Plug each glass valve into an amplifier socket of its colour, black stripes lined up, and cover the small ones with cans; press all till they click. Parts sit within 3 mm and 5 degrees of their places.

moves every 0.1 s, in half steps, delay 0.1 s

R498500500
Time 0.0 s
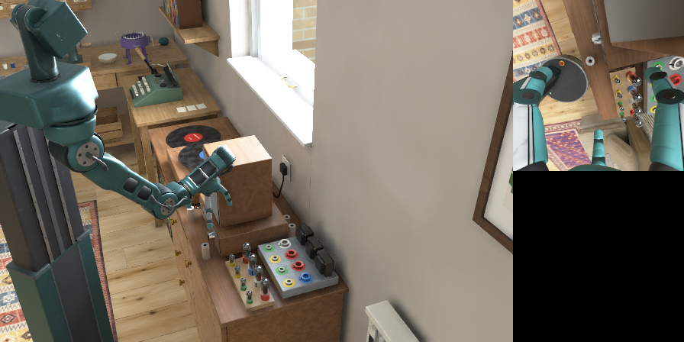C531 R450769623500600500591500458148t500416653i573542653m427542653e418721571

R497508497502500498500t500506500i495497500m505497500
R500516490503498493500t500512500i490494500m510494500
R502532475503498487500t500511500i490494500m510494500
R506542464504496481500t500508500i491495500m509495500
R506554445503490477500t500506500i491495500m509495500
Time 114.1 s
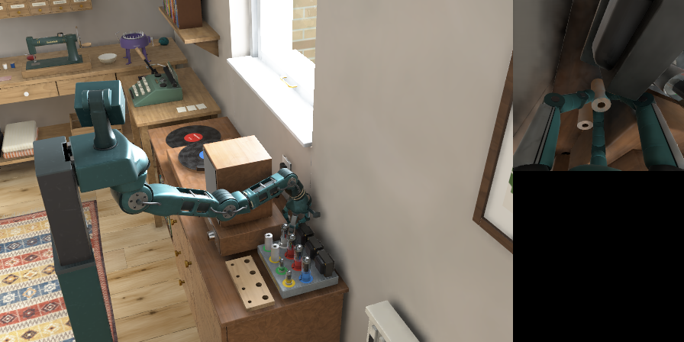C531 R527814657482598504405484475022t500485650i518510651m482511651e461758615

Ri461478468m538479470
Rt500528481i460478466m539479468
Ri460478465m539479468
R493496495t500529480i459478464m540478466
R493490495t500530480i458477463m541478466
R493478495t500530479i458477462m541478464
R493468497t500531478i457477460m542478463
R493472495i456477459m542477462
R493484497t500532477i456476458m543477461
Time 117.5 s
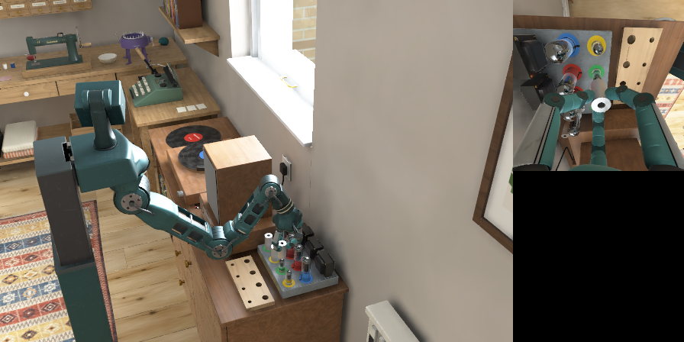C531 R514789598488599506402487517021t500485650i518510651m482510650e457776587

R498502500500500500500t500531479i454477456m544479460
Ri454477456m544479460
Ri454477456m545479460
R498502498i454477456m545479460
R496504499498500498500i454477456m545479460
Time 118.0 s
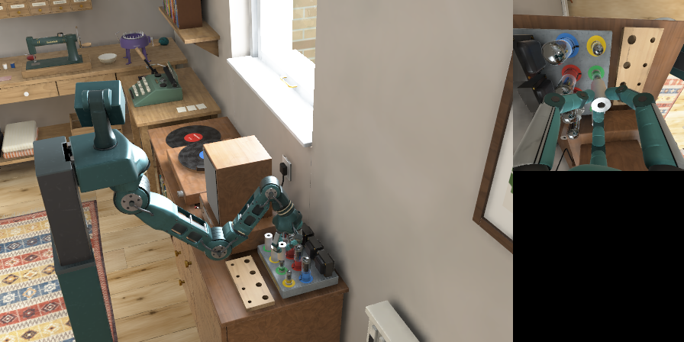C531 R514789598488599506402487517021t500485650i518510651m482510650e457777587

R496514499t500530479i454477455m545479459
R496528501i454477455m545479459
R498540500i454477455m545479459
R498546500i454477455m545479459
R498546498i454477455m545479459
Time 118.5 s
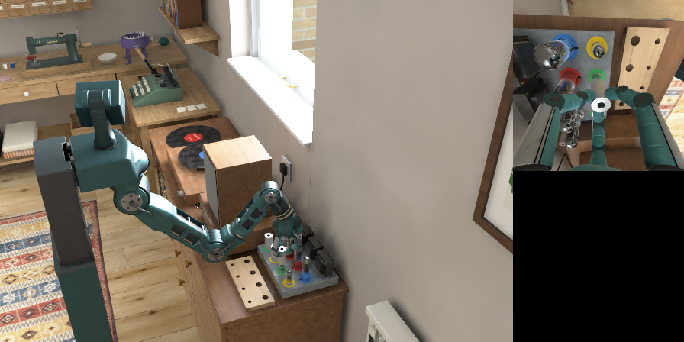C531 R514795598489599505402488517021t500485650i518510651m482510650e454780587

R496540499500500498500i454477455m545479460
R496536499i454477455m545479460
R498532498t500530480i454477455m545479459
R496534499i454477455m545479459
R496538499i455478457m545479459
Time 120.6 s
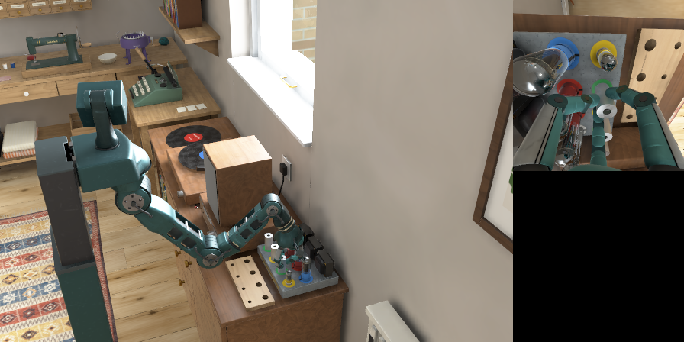C531 R516806597490599505402490517017t500494645i519511651m481511651e449784586

Rt500499500i500500501m500500501
Rt500499500i501500500m499500500
Rt500499499i501500499m499501499
Rt500500499i501501499m499501499
Rt500495500i503502499m497502499
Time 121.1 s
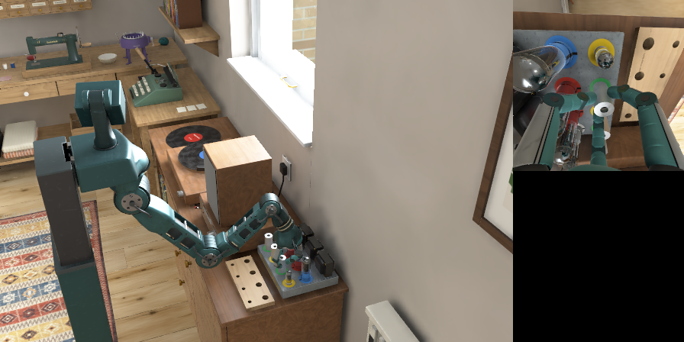C531 R515806597490599505402489517025t500487647i521512652m478513652e449785586

Rt500489503i504502500m496502500
Rt500486505m497502501
Rt500488505i501501501m500500501
Rt500495503m500500501
R498488498t500499501
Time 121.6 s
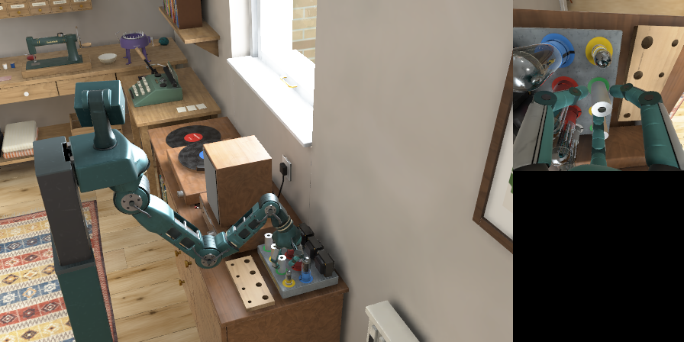C531 R514806598489599505402489517041t500472652i525514652m475514652e448785586

R496474499
R494460499
R490450502502498498500
R484440512503496495500
R482436527505496493500
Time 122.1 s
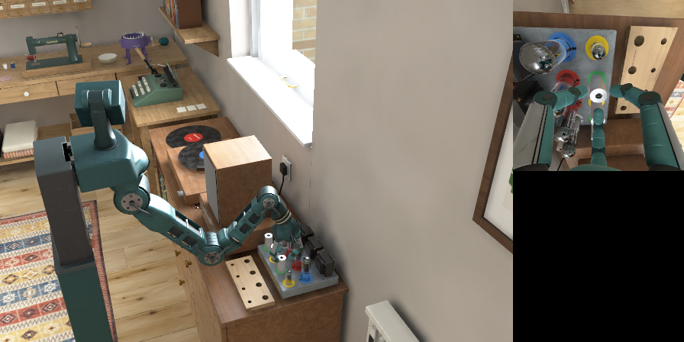C531 R513797598490599505402490516041t500472653i525514653m475514653e451783587

R492442553505492493500
R506452581507486494500
R519466600508482498500
R527476611511480502500
R530488614512480506500
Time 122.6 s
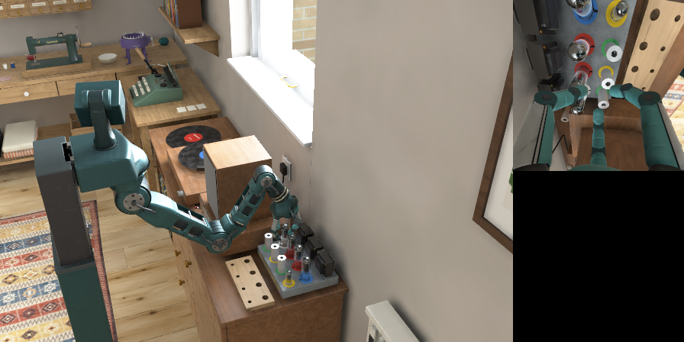C531 R515785617494599510400493505041t500472653i525514653m475514653e456776595

R531496616512480508500
R527506617512480508500
R523516616514478507500
R512530614514476507500
R502544608513476505500
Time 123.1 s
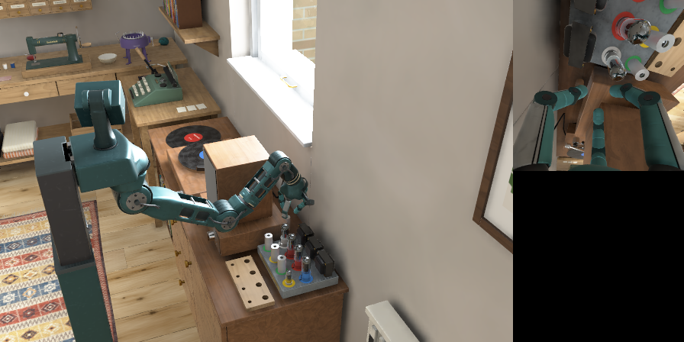C531 R522786647484597518402486485041t500472653i525514653m475514653e461763607

R495558595513478501500
R494566581510480500500
R495564561508484498500
R497558540506488499500
R496548519
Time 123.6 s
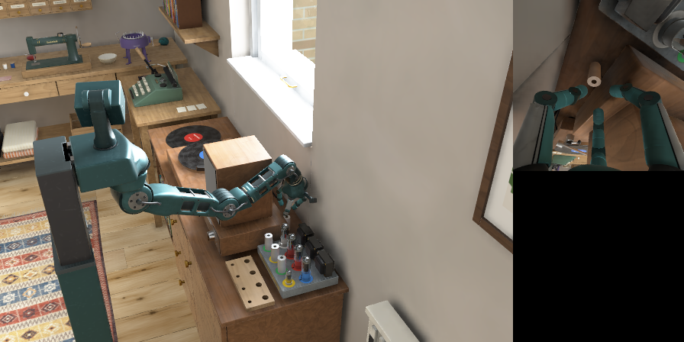C531 R522800669478595521407486467041t500472653i525514653m475514653e461757615

R495534503
R493520495
hold
hold
hold
R494510499
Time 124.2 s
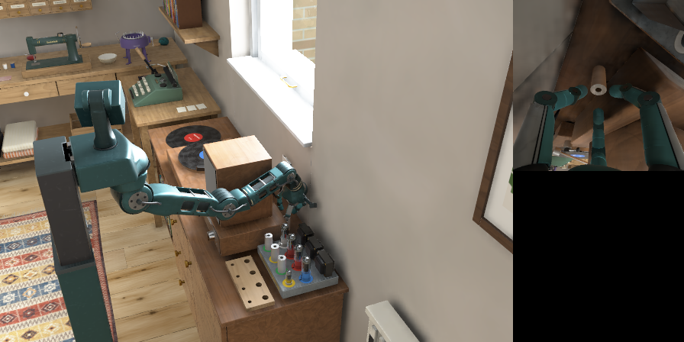C531 R522806671478595522407486465040t500472653i524514653m475514653e461757616

R494524501
R494534501
R493536497
R491532496
R490522494
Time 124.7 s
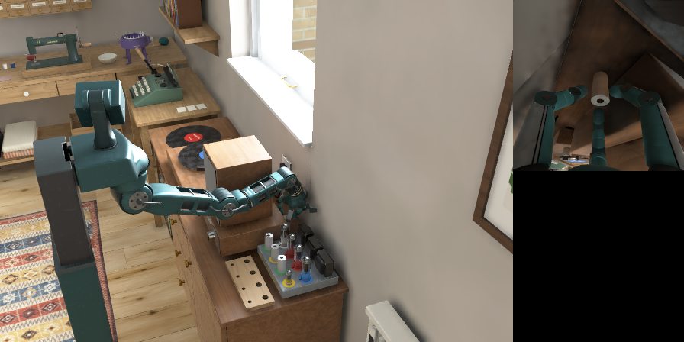C531 R522813671477595522407486465040t500472653i524514653m475514653e460757616

R491510496500498500500
hold
hold
hold
Rt500503500i497499500m503498500
Rt500505500i496497500m505497500
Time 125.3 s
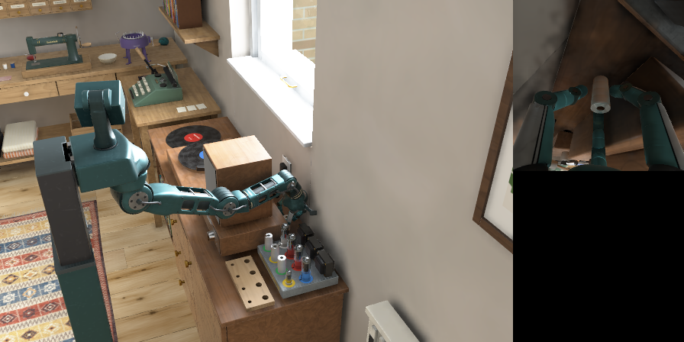C531 R522816672477595522408486464040t500472653i524514653m475514653e461756616

Rt500505500
Rt500505500i495497500m505497500
Rt500505500i495497500m505497500
Rt500505500i495497500m505497500
Rt500508497i490494495m510494495
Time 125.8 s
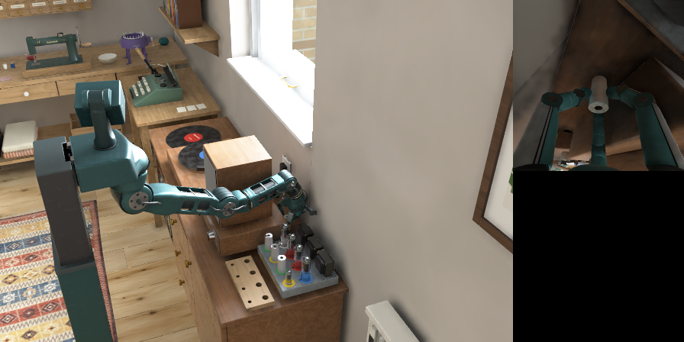C531 R522816672477595522408486464027t500479653i519511653m481511653e461756616

Rt500522487i472484480m529483480
R490498494t500535476i459476462m542476462
Rt500538472i456475457m543475458
Rm542476460
Rt500537473
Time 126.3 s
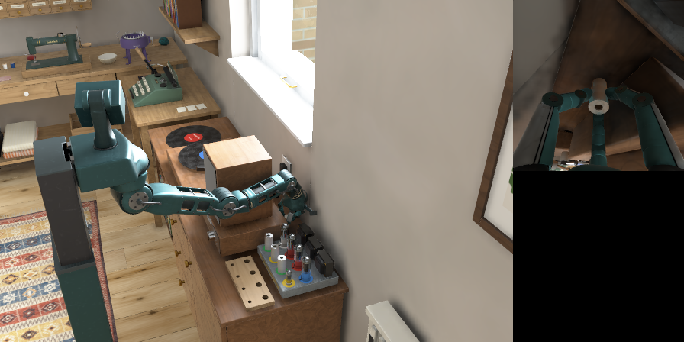C531 R522816672477595522408486464022t500481652i518510652m484509651e461756616

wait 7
R490492494
R490484494
R490472494
R491468496m541477462
R491476496
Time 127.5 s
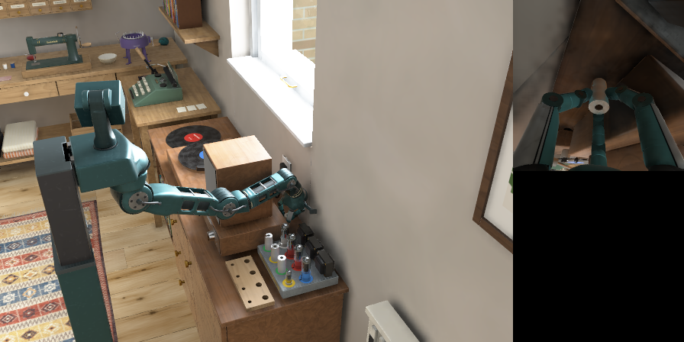C531 R522813671477595522408486464022t500481651i518510652m484509651e461757616

hold
hold
hold
R498490492501502496500
R501480485503504493500
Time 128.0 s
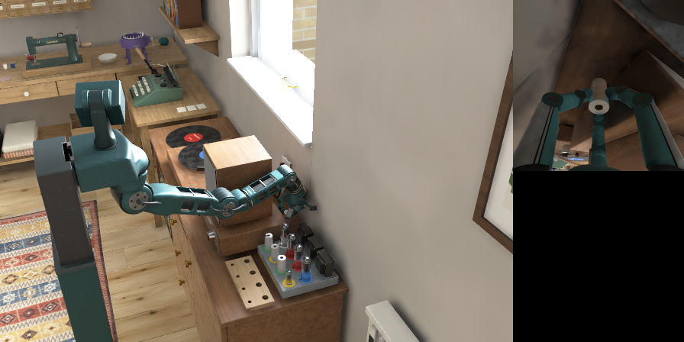C531 R522810672477595522408486464022t500481651i518510652m484509651e461757616

R505466476506508488500
R506452466507512484500i457474457m541477462
R510436453508516480500
R509424440507520478500
R506420427505524478500
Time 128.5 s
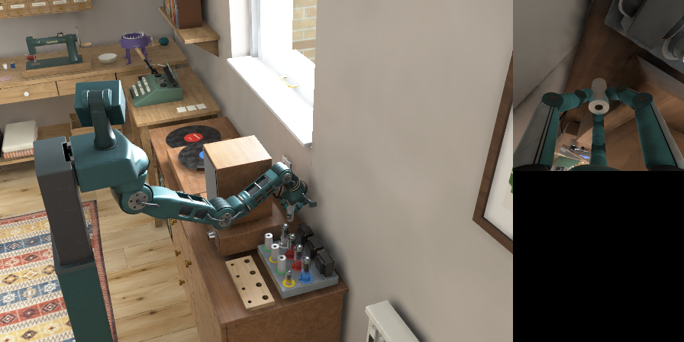C531 R525800665490596527404498472022t500481651i518510652m484509651e457766611

R501422416504528481500
R497430406501532487500
R493440397499534494500i457474456m541477462
R490452394496534499500
R487460388493534504500
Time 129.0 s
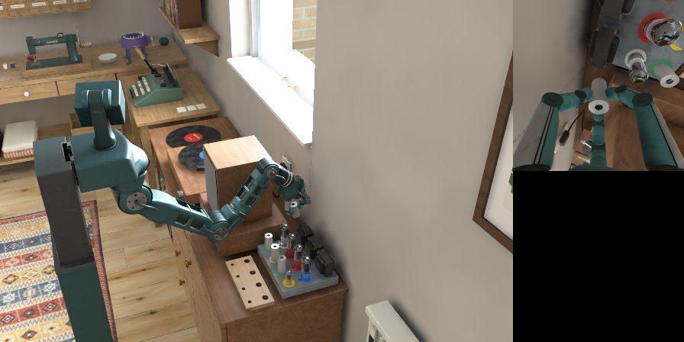C531 R526781644512595530401514497022t500481651i518510652m484509651e455773604

R484470387494534508500i457474456
R482478385494536512500i457474456
R481490383494538512500i457474456
R483500383493538514500i457474456
R483518383493538514500i457474456m541477463
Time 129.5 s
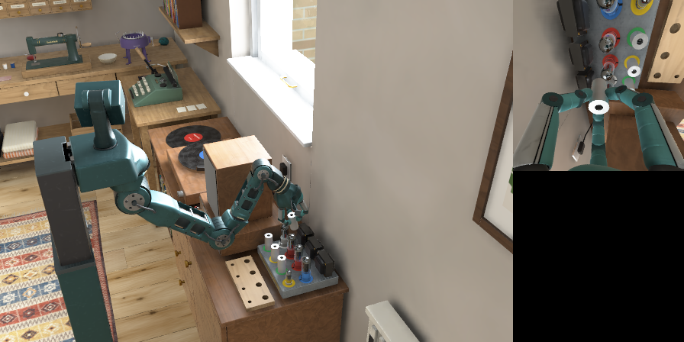C531 R523774615515596522404509528022t500481651i518510652m484509651e458773595

R485530389495538515500i457473456m541477463
R485544401497536515500i457473456m541477463
R489548414498532517500t501537473i457473456m541477463
R489550435499526515500t501537473i457473456m541477463
R492544455498518511500t501537473i457473456m541477463
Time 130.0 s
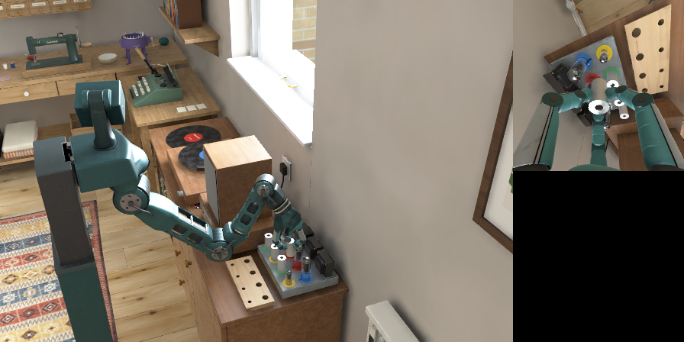C531 R520782589508599515417498556022t500481651i518510652m484509651e458776583

R495536477499510506500t501537473i457473456m541477463
R496528491t501537473i457473456m541478463
R495516497t501537473i457473456m541478463
R496506499t501537473i457473456m541478463
Rt501537473i457473456m541478463
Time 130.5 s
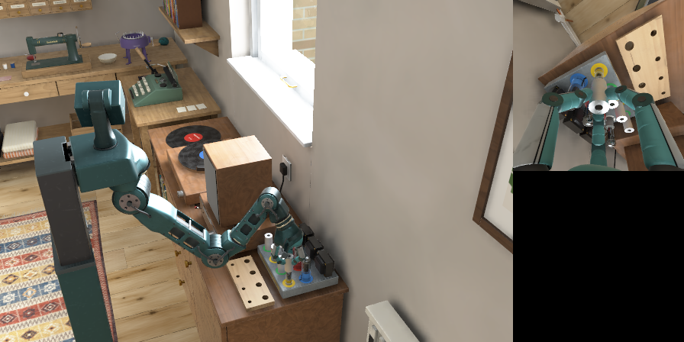C531 R519791582503599514423494563022t500481651i518510652m484509651e455780580

Rt501537473i457473456m541478463
R498502500t501537473i457473455m541478463
R498504500t501537473i457473455m541478463
R498510500t501537473i457473456m541478464
R498522500t501537473i457473456m541478464
R498534498t501537473i457473455m541478464
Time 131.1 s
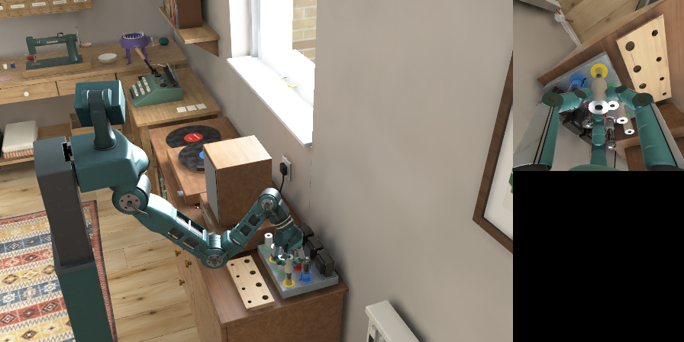C531 R519792582504599514423494563022t500481651i518510652m484509651e455780580

R498544498t501537473i457473455m541478464
R498546498t501537473i457473455m541478464
R498542498t501537473i457473455m541478464
R498538498t501537473i457473455m541478464
R498534498t501537473i457473455m541478464
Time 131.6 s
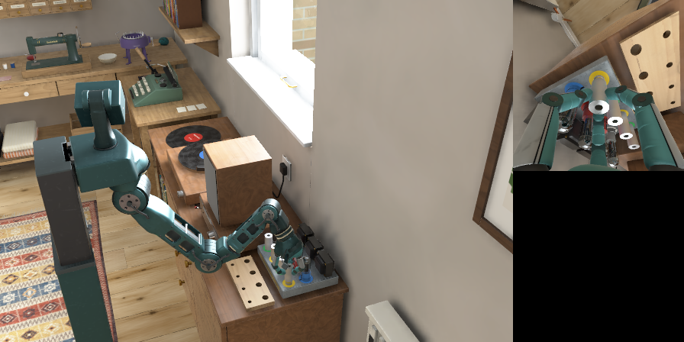C531 R519802582503599514423494563022t500481651i518510652m484509651e450784580

R498534500t501537473i457473455m541478464
R498532500t501537473i457473455m541478465
R497538503i457473457m541478465
R497540503t500536474i457475459m542476459
R498536502499500504500
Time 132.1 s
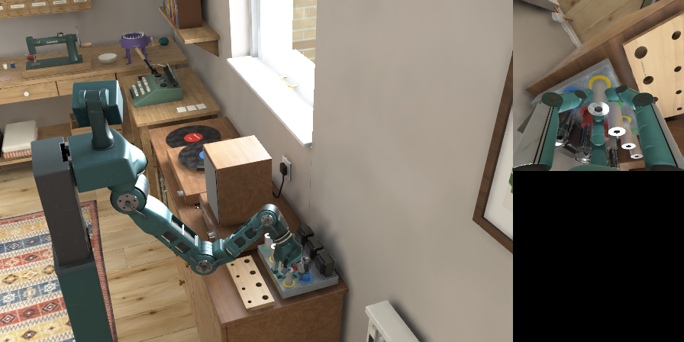C531 R519806582506599514423495563021t500482651i517510651m484509651e447786580

hold
hold
R498518500
R498502498
R498498498
